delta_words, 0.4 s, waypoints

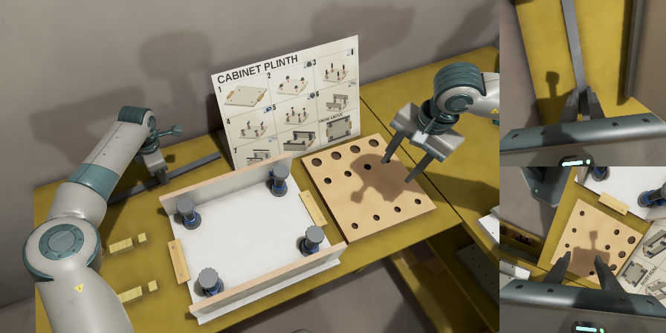R 360 638 403, 0 100 0, -63 0 78, 60. L -275 802 477, -1 100 0, 46 1 -89, 20. Base. Camera 817, -1 84 54, 100 1 0

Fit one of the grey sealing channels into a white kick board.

R right 0 L right 20 up 121 near 77 tipaway 2 cw 1 tipleft 1 close 20 B500500500
